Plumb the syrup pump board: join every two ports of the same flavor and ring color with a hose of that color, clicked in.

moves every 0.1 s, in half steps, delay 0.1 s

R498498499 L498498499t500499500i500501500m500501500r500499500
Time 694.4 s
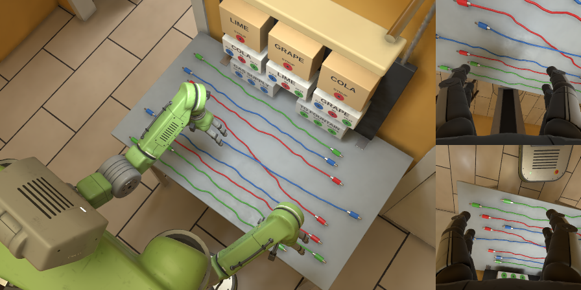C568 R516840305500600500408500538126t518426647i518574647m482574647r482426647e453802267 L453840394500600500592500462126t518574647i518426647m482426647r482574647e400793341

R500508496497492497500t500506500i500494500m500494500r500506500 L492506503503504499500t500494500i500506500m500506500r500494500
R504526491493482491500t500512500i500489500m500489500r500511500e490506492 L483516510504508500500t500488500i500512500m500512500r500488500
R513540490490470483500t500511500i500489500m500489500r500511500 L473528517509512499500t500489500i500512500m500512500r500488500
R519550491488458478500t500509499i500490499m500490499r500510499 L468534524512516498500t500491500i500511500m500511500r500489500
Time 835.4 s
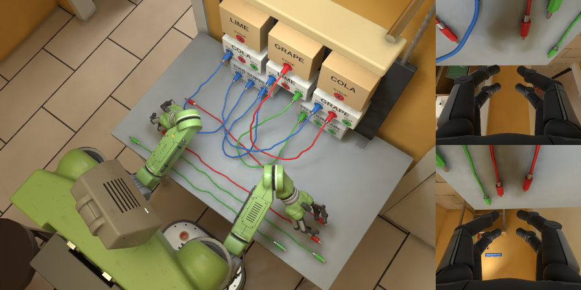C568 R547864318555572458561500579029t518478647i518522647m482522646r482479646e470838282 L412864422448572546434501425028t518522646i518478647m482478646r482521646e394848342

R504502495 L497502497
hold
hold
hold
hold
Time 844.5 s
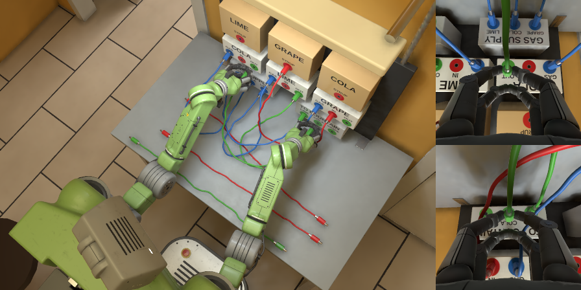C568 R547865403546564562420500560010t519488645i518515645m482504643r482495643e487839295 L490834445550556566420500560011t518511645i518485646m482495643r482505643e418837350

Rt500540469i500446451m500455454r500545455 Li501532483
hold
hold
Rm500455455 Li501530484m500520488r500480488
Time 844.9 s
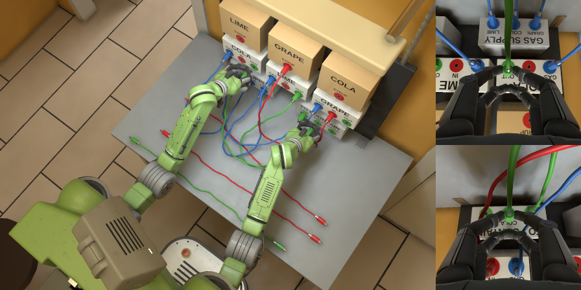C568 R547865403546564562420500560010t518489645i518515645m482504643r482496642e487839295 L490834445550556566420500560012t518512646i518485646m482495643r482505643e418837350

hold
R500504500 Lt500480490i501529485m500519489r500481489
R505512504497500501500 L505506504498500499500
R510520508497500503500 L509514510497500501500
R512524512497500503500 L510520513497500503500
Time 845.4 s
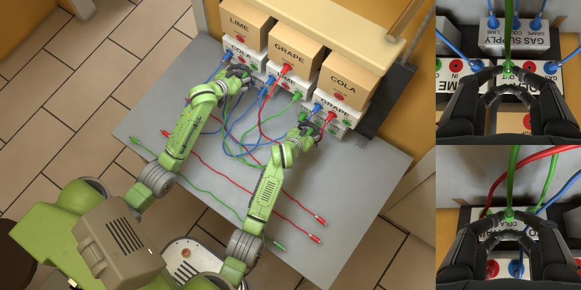C568 R548867404546564561420500560010t518489645i518515645m482504643r482496642e488839296 L490835446549557566420500560012t518512646i518485646m482495643r482505643e418836351

R514526514497500503500 L511520515496498505500
R514518514497500503500t500539470i500447453m500456457r500544458 L511514515497498503500
R512512512497500503500t500538471i500447454m500456458r500544459 L511508511495500502500
R510506508t500540469i500446451m500455455r500545456 L508504508
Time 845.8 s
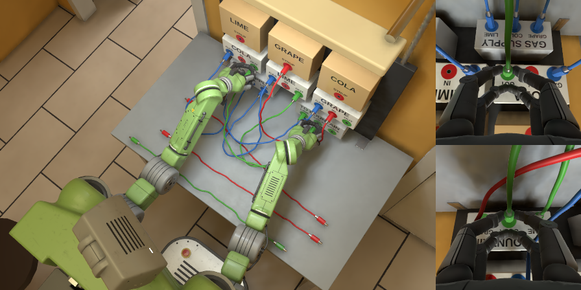C568 R550871407545567560420500560010t518489645i518515645m482504643r482496642e490837300 L493839450548560564420500559012t518512646i518485646m482495643r482505643e420835354

R508502508r500545455 L505498509
R508502508 L505500509
R509500510 L507498509
R511500511503500499500 L511498511
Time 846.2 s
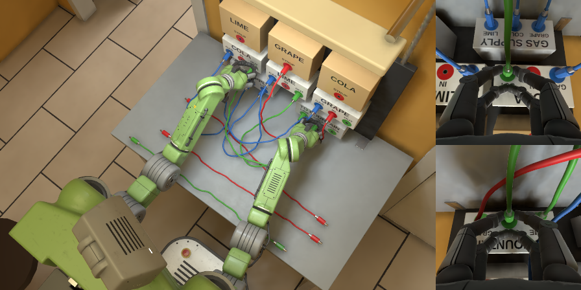C568 R552871409544567559420500560010t518489645i518515645m482504643r482496642e491836302 L494839452547561564420500559012t518512646i518485646m482495643r482505643e422833356

R511498511506500496500 L512498512t500477488i501534481m500524485r500476485
R509498510 L511498511t500473485i501539476m500529480r500471480
Lt500469481i501544470m500534475r500466475
Lt500466478i501547465m500537470r500463470
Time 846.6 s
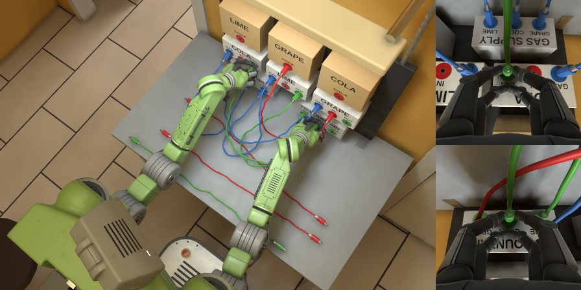C568 R552871410546565561420501560010t518489645i518515645m482504642r482496642e491836303 L495839453547561564420500559011t518512646i518485646m482495643r482505643e423832357

Lt500463474i500550459m500540465r500460465
R508500508503500499500 Lt500462472i500552455m500542461r500458461
R509498510508500497500 L508500506506500496500t500461471i500553453m500543460r500457460
R509498510515500491500 L508500508513500490500t500461470i500554451m500544458r500456458
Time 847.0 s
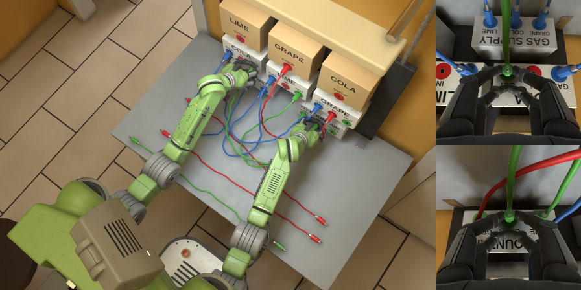C568 R552871410546565561420501559010t518489645i518515645m482504642r482496642e491836302 L495839453548560564420500559010t518511645i518485646m482496642r482504642e423832357

R509496510521502487500 L508498506520500484500t500460470i500555450m500544457r500456457
R508494508525502482500 L507498505525500482500t499460469i500555449m500545456r500455456
R507494505527500481500 L505498504526500480500
R504496502527500481500 L504496502526500480500
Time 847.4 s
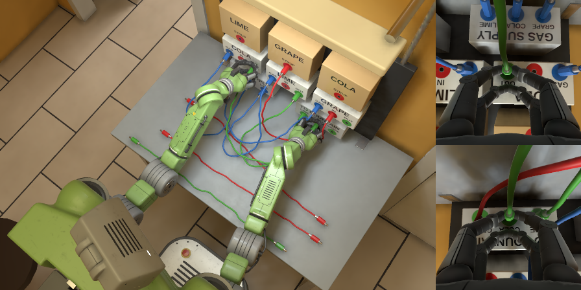C568 R552871410552549570420501560010t519489644i518515645m482504642r482496642e488844296 L495839453553544572420500559010t519510645i518484645m482496642r482504642e418841351

R502496501530500480500 L504494502526500480500
R502494501530500480500 L504494502525500482500
R504496502521500487500 L504500502516500487500
R506494507 L505500504
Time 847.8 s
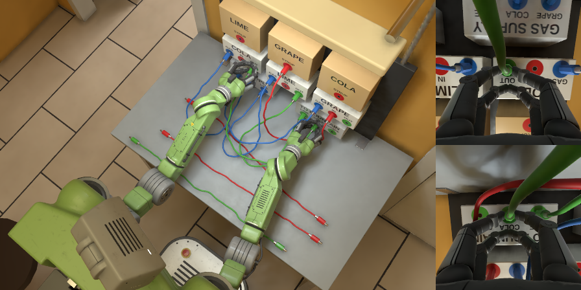C568 R552871409557531576420500560010t518489644i518515645m482504642r482496642e485850291 L495839453557528577420500560010t517510645i518485645m482496642r482504642e415847347

hold
L506498502503500499500
hold
hold
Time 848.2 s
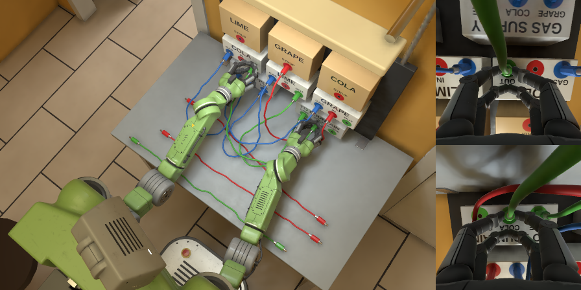C568 R552871409557531576420500560010t518489644i518515645m482504642r482496642e485851291 L495839453557527577420500560010t517510645i518485646m482496642r482504642e415847347

Lt501461470i500555448
hold
R508490506500498500500 L502496501501502498500
R508490508496498505500 L503496503503506497500
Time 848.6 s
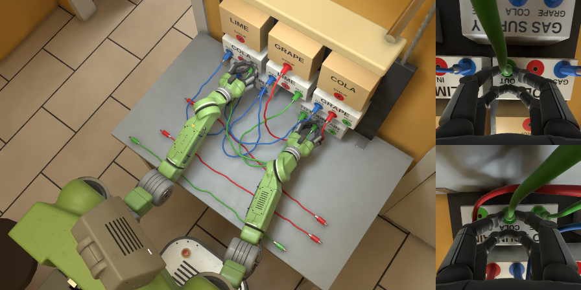C568 R552871409556532576420500559010t518489644i518515645m482504642r482496642e485850291 L495839453558527577420500560010t518510645i518485646m482496642r482504642e415847347

R514486514497496503500 L507496509503506497500
R519484521 L515496517
R524484525 L519498523501502498500
R526484530505498498500 L523498529501504498500t501461469i500556450
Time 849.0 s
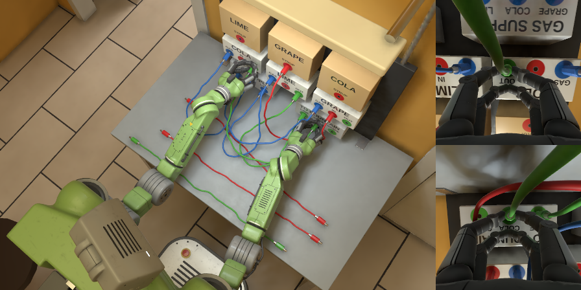C568 R553871410554536576418501558010t519491643i518516645m482504642r482496642e487848294 L495839454560526576422500562010t518510644i518484645m482496642r482504642e415847349

R526486530 L523496527
Rt500538471r500545457 L522496524503500497500
R516492520 L519498517t499463472i500557451
R510494513502502501500 L515498511
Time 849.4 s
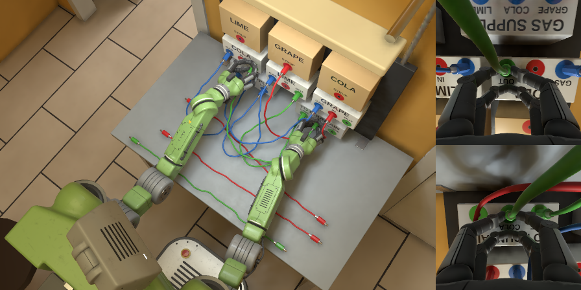C568 R553870411554534577418501557010t519491643i518516645m482504642r482496641e487848294 L495839455561526575423499563010t519508643i518482645m482496642r482504642e415846349

L514498508502498494500
R510494513
hold
hold
R505500504502504501500 L510498502503496499500
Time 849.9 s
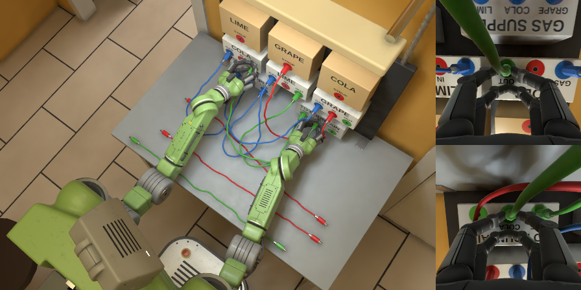C568 R553870411554534577418501558010t519491643i518516645m482504642r482496641e487848294 L495839454561526575422500563010t518508643i518483645m482496642r482504642e415847349

R499504497 L505500493503492499500
R496506494499504502500 L502500490
R494504493499502502500 L500500489
Lt501462470
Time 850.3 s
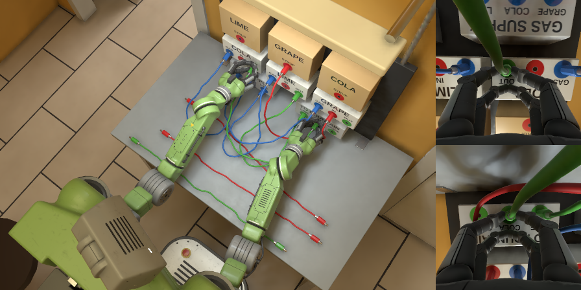C568 R553871411556533576420500559010t518490644i518516645m482504642r482496642e486849293 L495839454558525577420499560010t518509643i518483645m482496642r482504642e414848347

hold
hold
L504498495t500478488i500535482m500528482r500472482
L505500498t499500500i500501500m500501500r500499500
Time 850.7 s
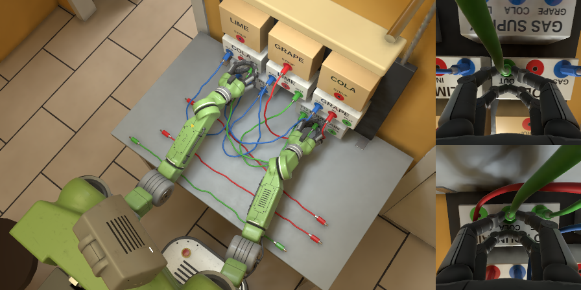C568 R553871411556533576420500559010t518490644i518516645m482504642r482496642e486849292 L495839454558525578420499560010t519509643i518483645m482496642r482504642e414848346

L505500498499500497500t499501500i500499500m500499500r500501500
L503496497t500501500i500499500
L493484486t500500499i500498500m500499499r500501499
L478468469500500500500t500501499i500498500r500501499
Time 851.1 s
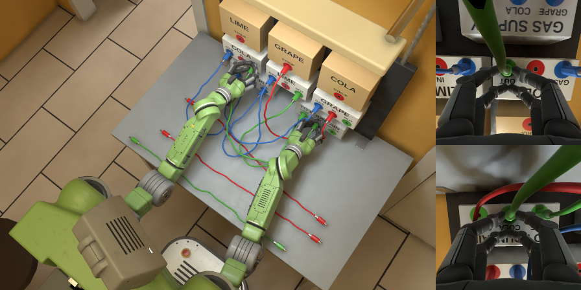C568 R553871411556533576420500559010t518490644i518516645m482504642r482496642e486849292 L495839454558525578420500560015t518513644i518481645m482493643r482507643e414848346

L461458449496500505500t500506500i500495500m500490501r500510501
L446456443490500509500t500508502i500496501m500488503r500512503
L420466462481500514500i500498501m500489503r500511503
L401480493475500518500t500504502i500501501m500493502r500507502
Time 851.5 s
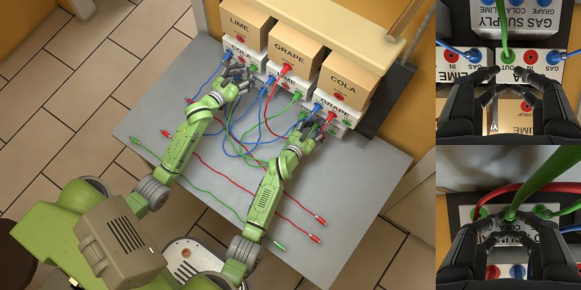C568 R553871410556533576420500559010t518490644i518516645m482504642r482496642e486849292 L486831444557531576420500560026t518519645i518477646m482484645r482516645e409847341

L403496525473500519500i500501500m500496501r500504501
L419508549474500520500i500501500
L445518559478500517500
L469520559483500515500
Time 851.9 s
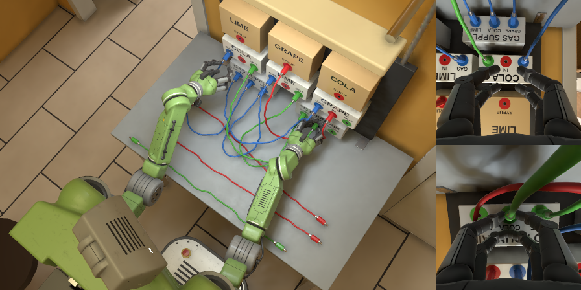C568 R553871411556533576420500559010t518490644i518516645m482504642r482496642e486849292 L468832450552551569420500560028t518522647i518478646m482479646r482521646e407839350

L493522549490500509500
L508518538496500505500
L511514526
L511508515
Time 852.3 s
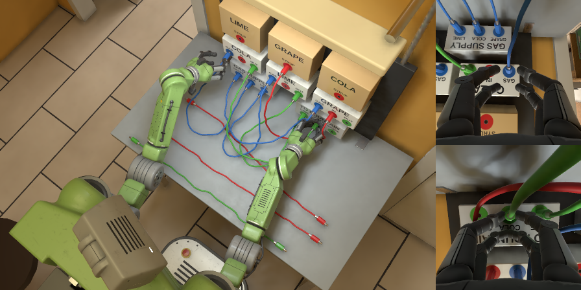C568 R553871411556533576420500559010t518490644i518516645m482504642r482496642e486849292 L467837460549559564420500560028t518522647i518478646m482479646r482521646e409835358

hold
L503500499
L499498497
hold
L500498500t500497500i500502500m500502500r500498500
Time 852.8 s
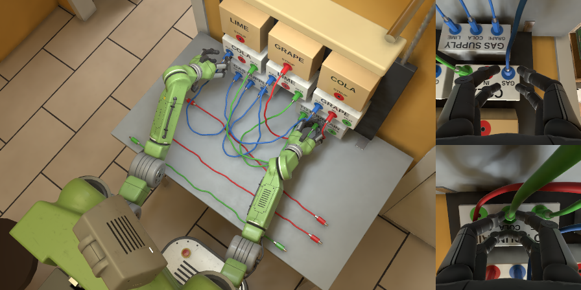C568 R553871411556533576420500559010t518490644i518516645m482504642r482496642e486849292 L468838462549559565420500560028t518522647i518478646m482479646r482521646e409835358

L507502509t500495498i500507498m500506498r500494498
L515506517t500482493i500526490m500525490r500475490
L515506517t500498499i500503499m500503499r500497499
L509504510t500489496i500516494m500516494r500484494
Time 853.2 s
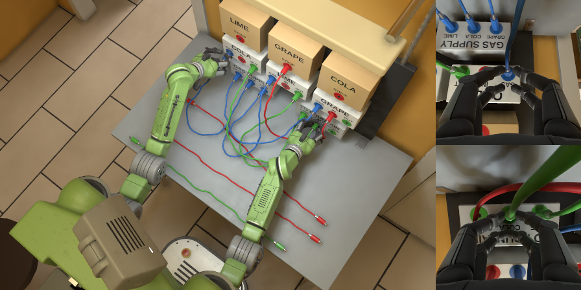C568 R553871411556533576420500559010t518490644i518516645m482504642r482496642e486849292 L470839465549559565420500560002t518510643i518492642m482492642r482508642e410835360

L503500503t500509504i500486505m500489505r500511505
Lt500509504i500486505
Lt500510504i500484506
Lt500503502i500495502
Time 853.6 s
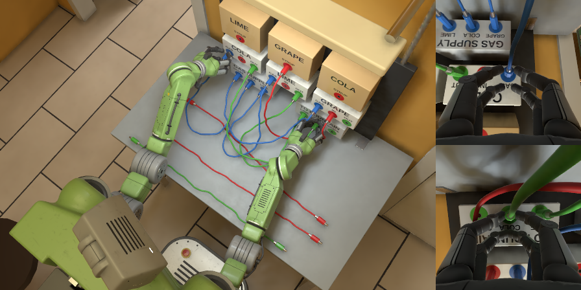C568 R553871411556533576420500559010t518490644i518516645m482504642r482496642e486849292 L471840466549559565420500560024t518519647i518480647m482484646r482516646e411834361

L499498497t500499500i500501500
Li500503499r500501500
Lt500498499i500504499
L499498497500502500500
L500496500500506500500t500496500i500504500m500502500r500498500
Lt500495500i500506500m500505500r500496500
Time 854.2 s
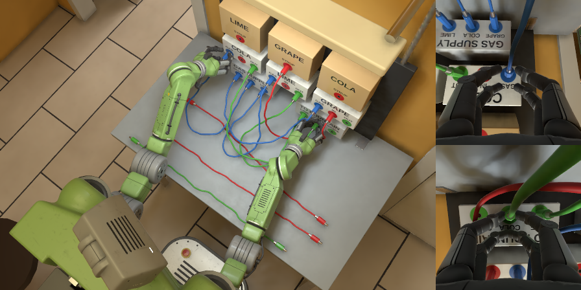C568 R553871410556533576420500559010t518490644i518516645m482504642r482496642e486849292 L471840466549559564421500561020t518518647i518482647m482482646r482518646e411834362

Lt500495500r500496500
Lt500495500i500506500m500505500r500495500
Lt500495500i500506500m500505500r500495500
Lt501500500i500506500m500505500r500495500
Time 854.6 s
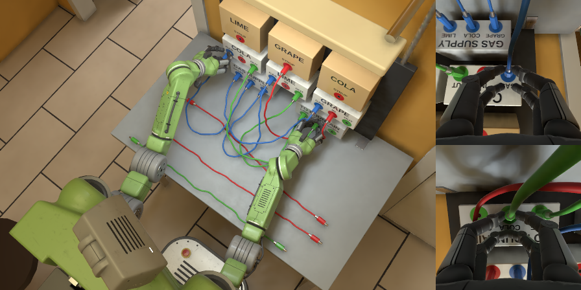C568 R553871411556533576420500559010t518490644i518516645m482504642r482496642e486849292 L471840467550559563422500562009t518513647i518487647m482487646r482514646e411834362

Lt500500499i500501499m500505500r500495500
Lm500505500r500495500
Lm500505500r500495500
L499498497t500493497i500511495m500508496r500492496
